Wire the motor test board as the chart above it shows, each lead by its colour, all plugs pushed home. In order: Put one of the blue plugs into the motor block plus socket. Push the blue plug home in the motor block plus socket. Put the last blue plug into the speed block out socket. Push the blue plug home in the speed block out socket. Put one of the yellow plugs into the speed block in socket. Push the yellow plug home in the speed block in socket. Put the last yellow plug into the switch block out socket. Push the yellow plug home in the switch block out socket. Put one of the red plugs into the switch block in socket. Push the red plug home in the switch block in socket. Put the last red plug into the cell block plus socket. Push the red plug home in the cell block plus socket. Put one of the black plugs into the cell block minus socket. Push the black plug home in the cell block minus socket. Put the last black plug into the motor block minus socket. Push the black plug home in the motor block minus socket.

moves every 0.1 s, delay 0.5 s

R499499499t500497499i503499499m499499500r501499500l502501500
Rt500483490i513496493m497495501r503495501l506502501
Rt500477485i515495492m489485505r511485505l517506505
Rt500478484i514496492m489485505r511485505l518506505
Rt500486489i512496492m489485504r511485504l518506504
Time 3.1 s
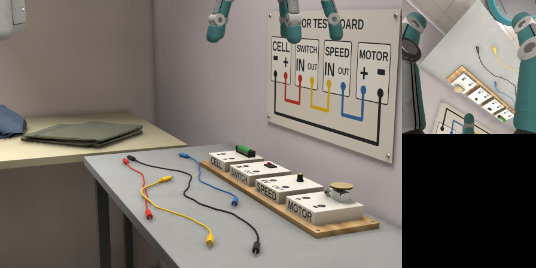C511 R526502459500600500476500597158t500410647i585472647m553573647r447573647l415472647e447376454

Ri509497493m489485502r511485502l518506502
Ri507498493m489485501r511485501l518506501
Ri506498494m489485500r511485500l518506500
Rm489485499r511485499l518506499
Rm489485498r511485498l517506498
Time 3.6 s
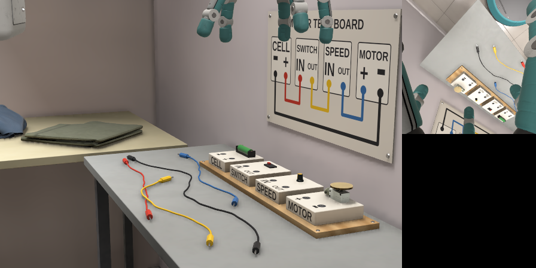C511 R526502459500600500476500597155t500384629i603467637m542557652r458557652l433478652e447376454

Rm490486497r511485497l516505497
Rm491487497r510486496l515505497
Rm492489497r510486495l513504497
Rm492490497r510486494l512504497
Rm494492498r510487493l509503498
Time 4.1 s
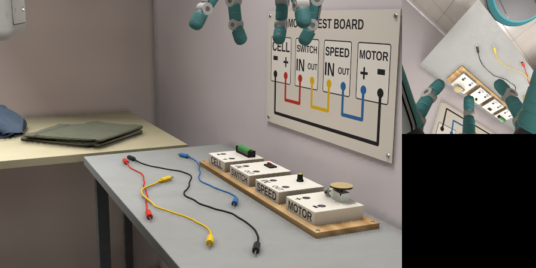C511 R526502459500600500476500597120t500381627i611464630m525534652r475534652l460487652e447376454

Rr509487492
R498499498m498497499r509488491l503501499
Rr508488490
R498498499r508489490
Rr508490489
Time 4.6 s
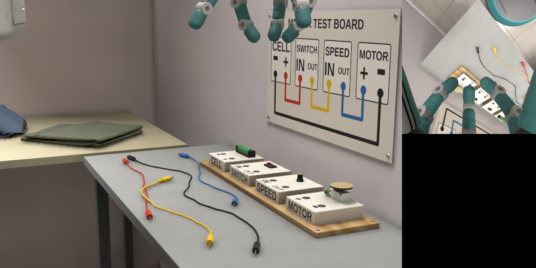C511 R526502459500600500476500597088t500381627i611464629m513518647r490513644l480494648e447376454

Rr507490488
Rr507491488
Rr506492487 B502506501
Rr506492487 B504515503
Rr504494488 B507524505
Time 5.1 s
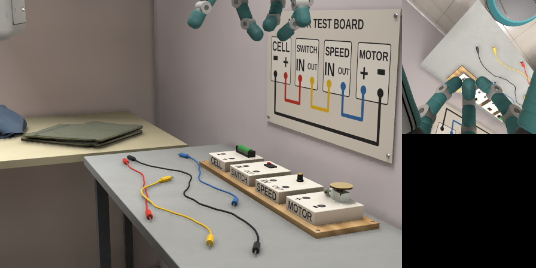C511 R525502459500600500476500597079t500381627i611464629m511515647r503496630l482495647e446375454

Rr502497491 B510533507
R499500502r501499493 B512542509
Rr500500494 B514549511
Rr500500494 B516554512
Rr500500494 B517559512
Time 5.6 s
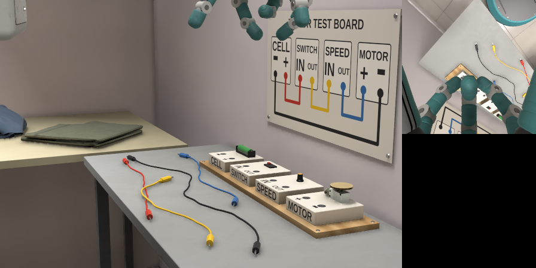C511 R526502467500600500475500597089t500381627i611464629m511515647r513483609l482495647e447375460

Rr500500494 B517562513
Rr500500494 B518563514
Rr500501495 B518564514
Rr500500496 B518563513
B517560513
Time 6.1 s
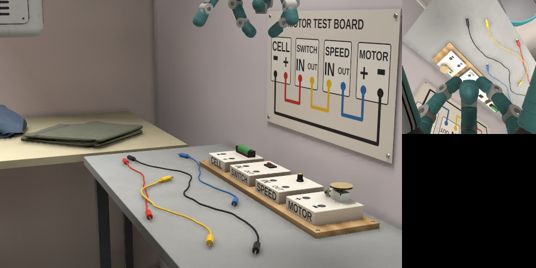C511 R526502500500600500472500596090t500381627i611464629m511515647r513483601l482495647e447375491

B516556512
B514551511
B512544510
B511536508
B509528506
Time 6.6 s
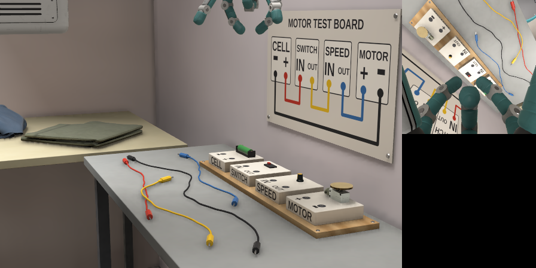C511 R524502543500600500467500594090t500381627i611464629m511515647r513483594l482495647e446375530

B506519504
B502509502
hold
hold
hold
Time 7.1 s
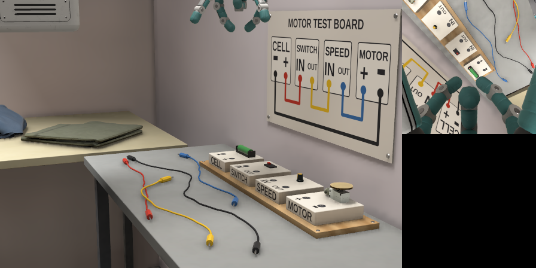C511 R521502571500600500463500593090t500381627i611464629m511515647r513483593l482495647e444375555

hold
hold
hold
hold
hold
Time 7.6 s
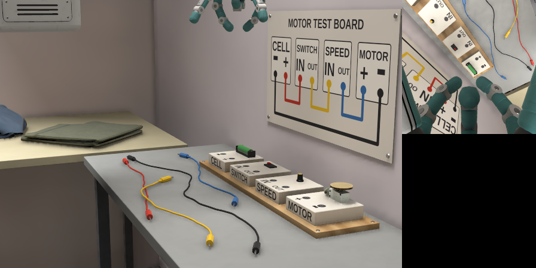C511 R521502573500600500463500593090t500381627i611464629m511515647r513483593l482495647e444375558

hold
R499495497500500499500
R498493495
R498506490497501501500
R499523485493501504500
R499538483488499505500
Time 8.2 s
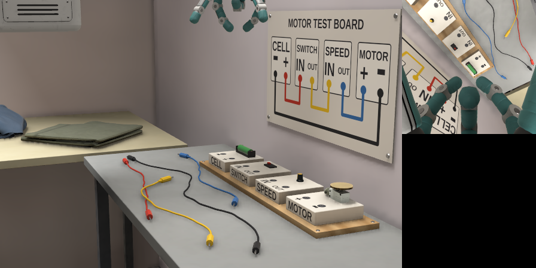C511 R521502574500600500463500593090t500381627i611464629m511515647r513483593l482495647e444375558

R499546483484497505500
R498549483482496505500
R497550483482495504500
R497550483483493502500
R497550483484492502500
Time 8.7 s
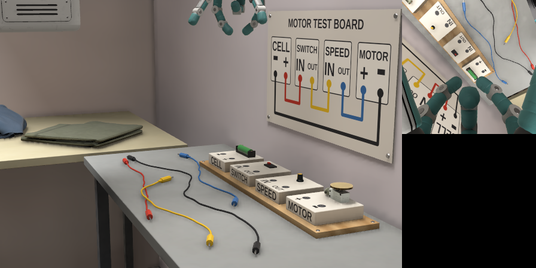C511 R520508569497600492464506593090t500381627i611464629m511515647r513483593l482495647e450379559

R497551483486492501500
R497552483487491500500
R497552483488491499500
R496552484489491498500
R497549485492492498500
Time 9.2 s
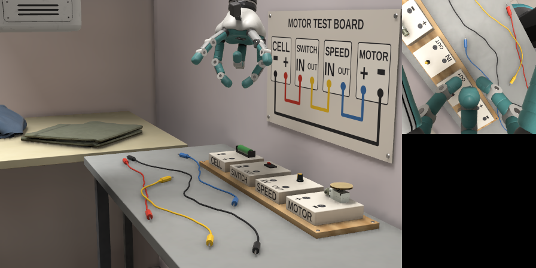C511 R520536559492591460453532582090t500381627i611464629m511515647r513483593l482495647e473396569

R497544487494493498500
R498534490497496499500
R498524494499499500500
R499514497
R499508499
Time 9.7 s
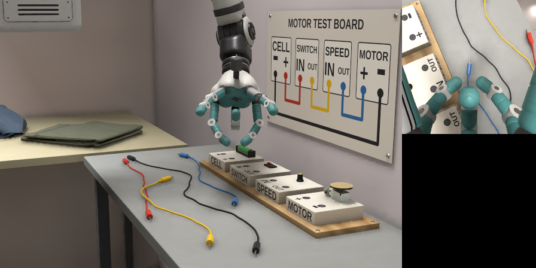C511 R519565549500579439441549564090t500381627i611464629m511515647r513483593l482495647e488421577

R500503499
hold
hold
hold
R500505499
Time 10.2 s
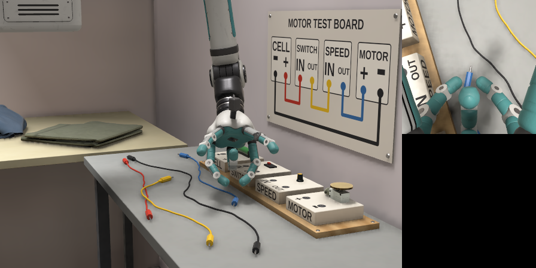C511 R518579546503577436439552559090t500381627i611464629m511515647r513483593l482495647e492433578

R500510499
R500512499
R499511499500499500500
R497508499
R495504500500500500500
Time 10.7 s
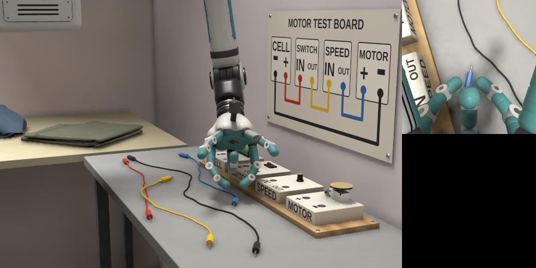C511 R518582545503577436439552559090t500381627i611464629m511515647r513483593l482495647e493434578

R494503500500502500500
R493504501500504500500
R490503502500506500500
R487501503498509500500
R487500504494512501500l499503500
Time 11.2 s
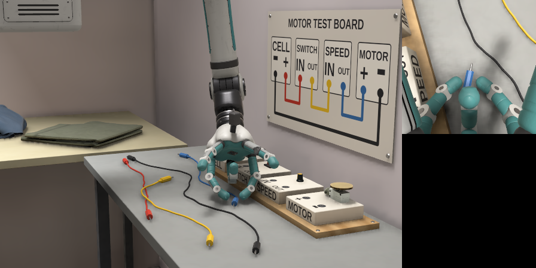C511 R518586546503577436438552559090t500381627i611464629m511515647r513483593l482494647e494439578

R488501505492514501500l499505501
R489501506491514502500l498506501
R489501506490514503500l498508500
R489501506490515503500l498509499
R489501506490515504500l498510499
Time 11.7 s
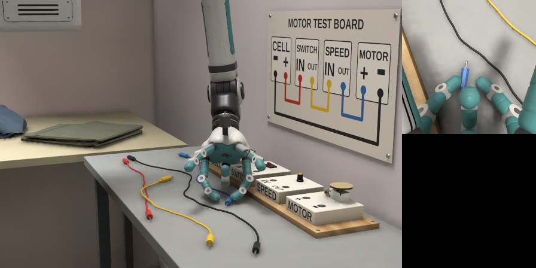C511 R512587547494574433447555565090t500381627i611464629m511515647r513483593l483493646e493442581

R490502506492513504500l498509499
R491502506495511503500l498507499
R495501503l497506499
R500501500500502501500l496505500
Rl496504501
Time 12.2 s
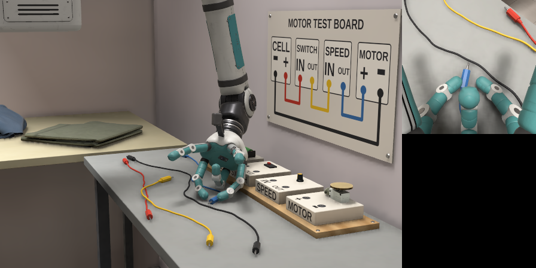C511 R506587551471559425463566566090t500381627i611464629m511515647r513483593l483495647e493454585

Rl495503502
Rl495502503
Rl497502503
Rl500502501
R500500498l502501500
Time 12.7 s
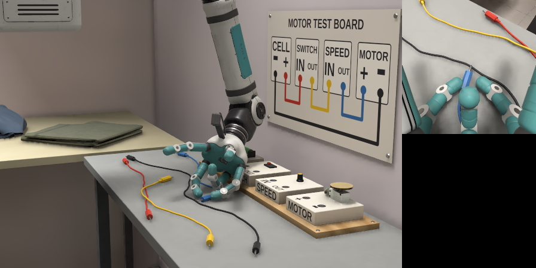C511 R504588553462555426468568566090t500381627i611464629m511515647r513483593l483495646e493459585

Rl504500498
Rl505500497
Rl503499497
Rl500499499
Rl498499501
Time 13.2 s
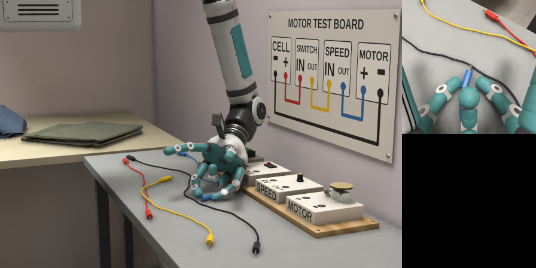C511 R504588553462555426468568566090t500381627i611464629m511515647r513483593l482495648e493459585

hold
Rl498500501
R500499499500502500500
R500500499500505500500
R501501499500506500500
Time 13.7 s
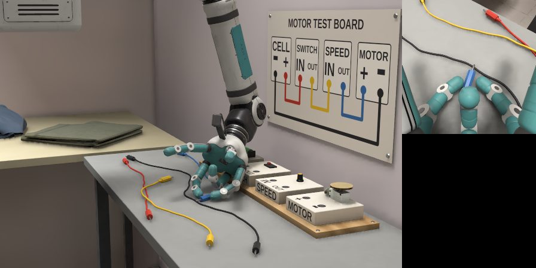C511 R504588552462555426468568566090t500381627i611464629m511515647r513483593l484494646e493459585

R503502500499505500500
R504504501499504500500
R504505501
hold
Rm498505502l497504501
Rm496508503l495506502
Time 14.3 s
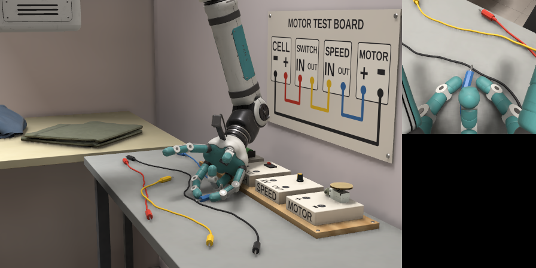C511 R504588552458555428472568568090t500381627i611464629m511515647r513483593l483494647e494460583

Rm495511503l494509502
Rm494513503l492510503
R505502500m495514503l491510503
R505502500
R505502501
hold
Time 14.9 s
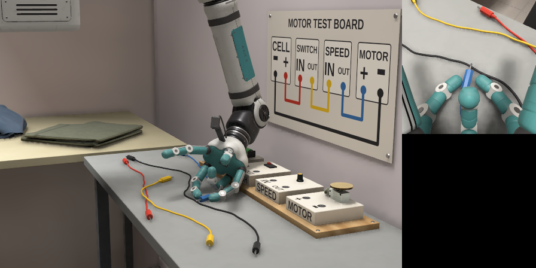C511 R503589552458555428473568568089t500381627i611464629m512512646r513483593l484493646e494461583

hold
R505502501
R505501501
hold
hold
hold
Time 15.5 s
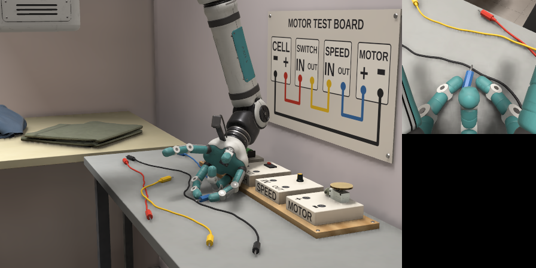C511 R503588552457554427472569567089t500381627i611464629m511515647r513483593l484495647e494461583

R505498501
R505495501
R506495502m502498499l500497499
R507497503m504493497l502491498
R506500502m505489496l504489498
R506502502m501497499l501497499
R505503502m498501501l500502500
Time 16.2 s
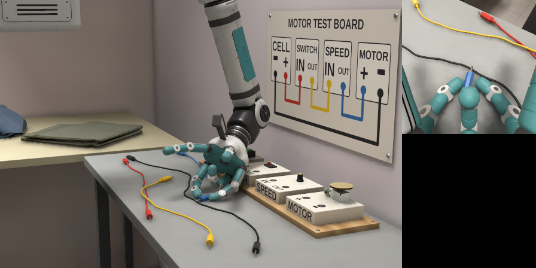C511 R504587552457553427472569567091t500381627i611464629m509519648r513483593l481499648e494460583

Rm498503502l499504501
hold
R500500499500500500500
hold
hold
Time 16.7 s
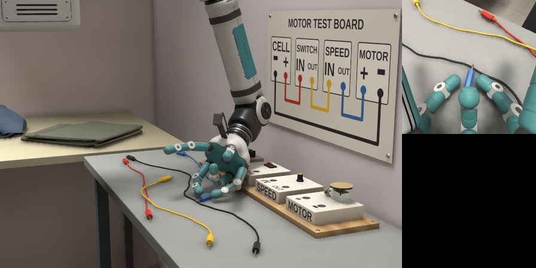C511 R504588552458555428473568568089t500381627i611464629m512513646r513483593l483492646e494459583

hold
hold
R502497501498502503500
R504496502497503504500
R505499501
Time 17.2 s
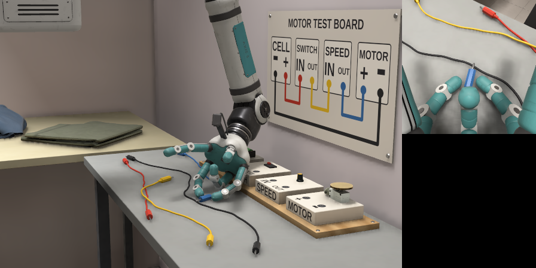C511 R505588552459557429474567569090t500381627i611464629m511514647r513483593l482494647e494458583

R505502500
R504504500
R504504501
hold
hold
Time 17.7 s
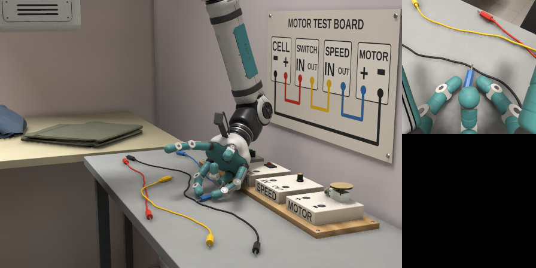C511 R504587553456554428473568568090t500381627i611464629m511514647r513483593l482494647e494460583

R504502500
hold
Rt500501501m495494500l507503500
Rt500515512m490488491l515505491
Rt500516512m490487491l515505491
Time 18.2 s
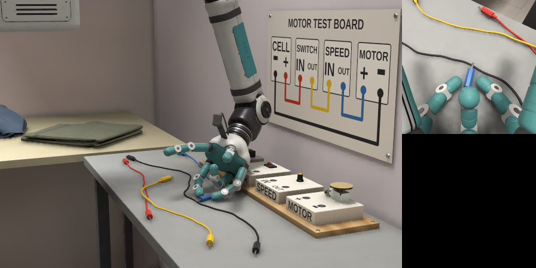C511 R505588553458557429474567570090t500381627i611464629m511514647r513483593l482494647e494459583

Rt500510507m491488490l515505490
Rt500501501m490489490l514506490
Rt500497499m489490490l513508490
hold
hold
hold
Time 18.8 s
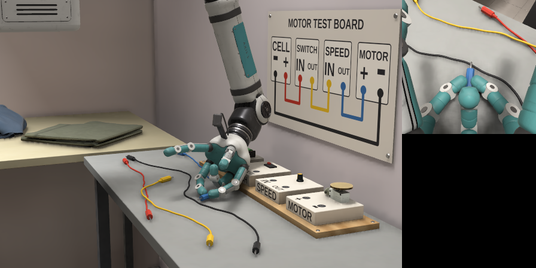C511 R505588553458557429474567570075t500396639i611464629m507507644r513483593l492495643e494459583

hold
Rm489490490l513507490
hold
hold
hold
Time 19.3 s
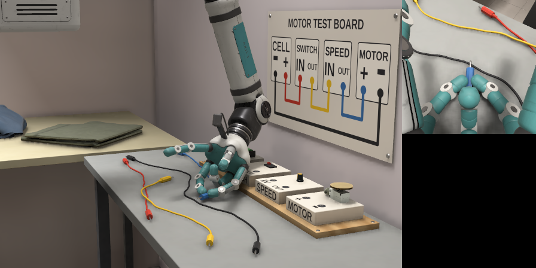C511 R505588553458557429474567570077t500393638i611464629m508506644r513483593l492495643e494459583

hold
hold
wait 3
R503497497496503504500
R502492491496505504500
R500486478497509504500
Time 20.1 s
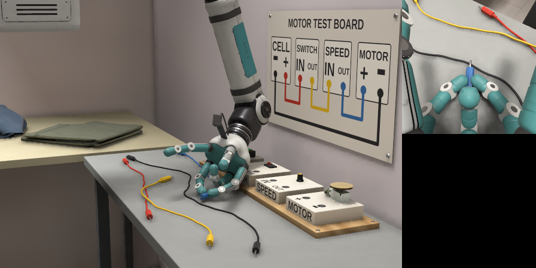C511 R505588553458557429474567570077t500393638i611464629m508506643r513483593l493495643e494459583

R498482465499512501500
R497481452501513496500
R498481445503513491500
R499482443505513487500
R500484445506513484500
R501485446506512482500
R501486447505512480500
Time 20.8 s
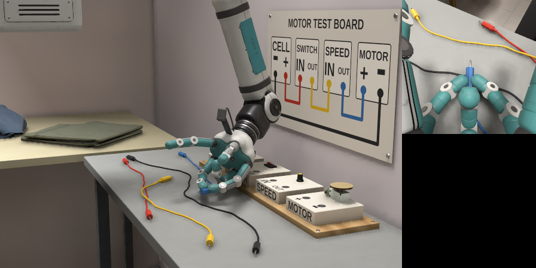C511 R505581539448557436485568572077t500393638i611464629m508506643r513483593l493495643e498452570

R502487448504513480500
R504487449503513480500
R506487449502512479500
R509488451502511478500
R518487456502509477500
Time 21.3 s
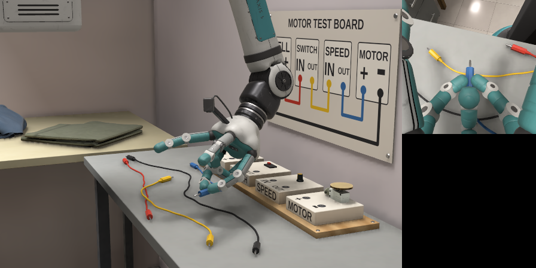C511 R506574511454576455520559578077t500393638i611464629m508506643r513483593l493495643e495430540

R527487466502506477500
R533491492504501477500
R535495516506496478500
R529498528509495478500
R522500531513496477500
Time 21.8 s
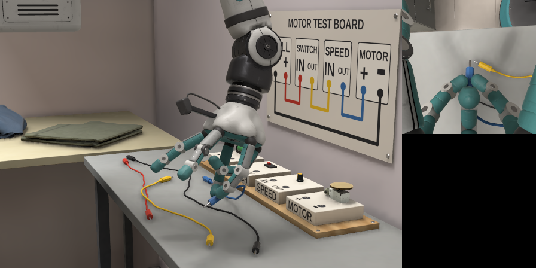C511 R511568484479593468558538572077t500393638i611464629m508506643r513483593l493495643e483416519

R518502531515497477500
R518503533515496478500
R522505542513494482500
R526507550511491487500
R527509551508490491500
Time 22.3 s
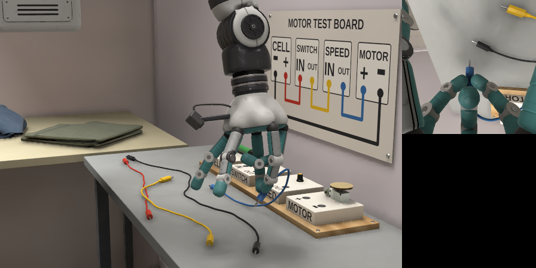C511 R529565486521596481566501575077t500393638i611464629m508506643r513483593l493495643e478412516

R523510547506490495500
R516510535503492497500
R509509522501495498500
R505507513501497499500
R502505507501498500500
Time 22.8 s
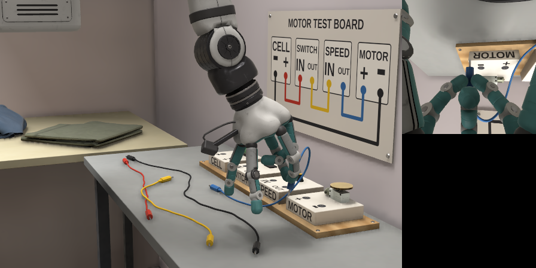C511 R543567509551586508551462577077t500393638i611464629m508506643r513483593l493495643e483418518

R500503503
hold
hold
hold
hold
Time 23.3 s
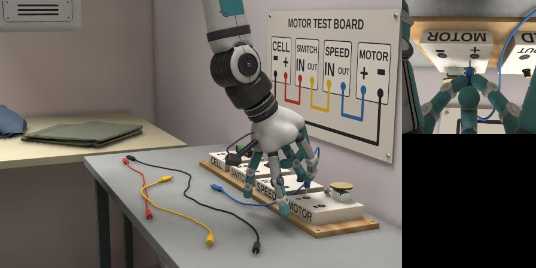C511 R550572523553583517541457580077t500393638i611464629m508506643r513483593l493495643e488423523

hold
R499499501
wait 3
R500500502
R501500503
R501501503
R500502502
R499503500
R499504500
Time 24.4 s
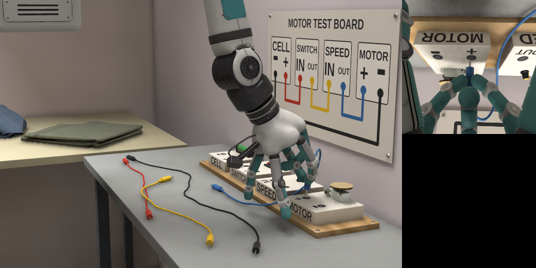C511 R551573524553583518541457580077t500393638i611464629m508506643r513483593l493495643e488424523

R499504500
R499504500
hold
hold
hold
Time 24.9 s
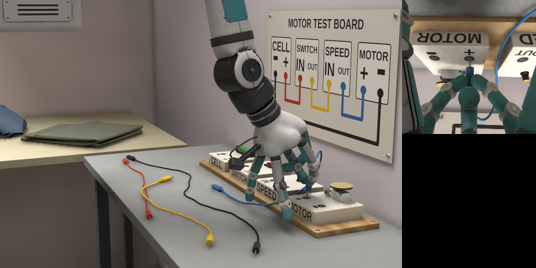C511 R551574525553583518541457580077t500393638i611464629m508506643r513483593l493495643e489425524

R497505500
R495508499
R494509499
R495511500m491487490
R496512500
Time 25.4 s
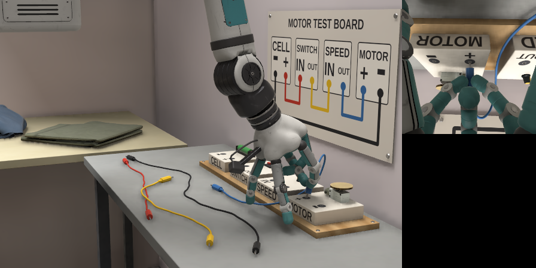C511 R552575525553583518541457580077t500393638i611464629m508507643r513483593l492496643e489426523

R495513500m492486490
R495514501
R496514501
R496513501
hold
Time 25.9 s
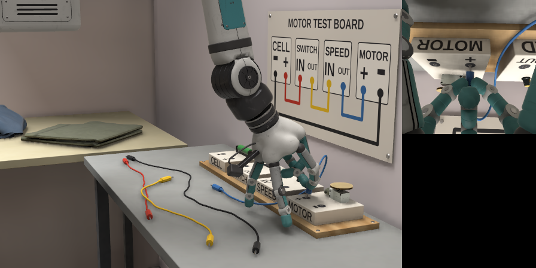C511 R551577524554582518540456580078t500393638i611464629m504511643r513483593l489500643e490428523

R497509502
R498506502
R499504503
R500504503
hold
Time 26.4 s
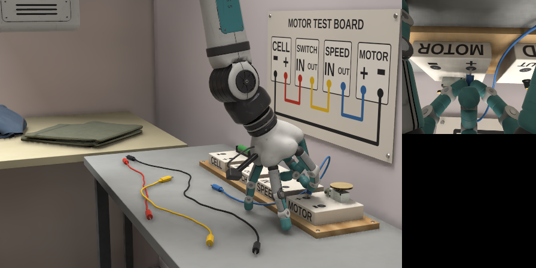C511 R550577524555582518540455580079t500393638i611464629m501513643r513483593l487501643e490429522

hold
hold
Rt500497498m504506500l493498500
Rt500484486
Rt500483486m505506500l493497500
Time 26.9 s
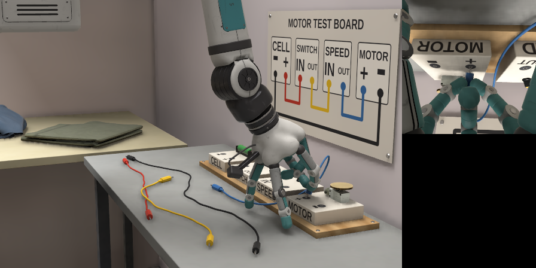C511 R551577524554582518540456580077t500393638i611464629m504510643r513483593l490498643e490428523

Rm505506500l493497500
Rm504503502l495498502
Rm502500503l499499503
Rm500496502l503501502
Rm500497502l503501502
Rm500498502l502500502
